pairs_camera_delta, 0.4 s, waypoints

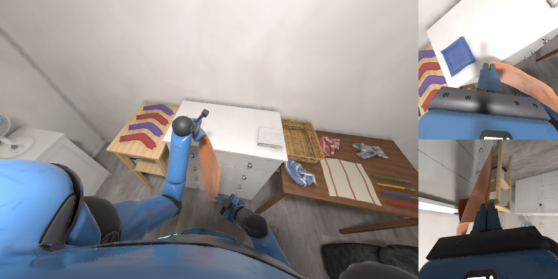R 49 282 669, -49 -6 87, -62 73 -30, 6. L -43 -37 712, 22 4 97, 61 78 -17, 2. Base. Head 11 52. Camera 1118, 0 -62 -78

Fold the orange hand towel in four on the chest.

R: position x=+58 y=-36 z=-16 rotation rx=+4.7 ry=+8.1 rz=-5.5 grip=-6 | L: position x=-6 y=+0 z=-2 rotation rx=+4.8 ry=+6.0 rz=+12.7 grip=-2 | base forward=+0 left=+0 turn_left=+0.0
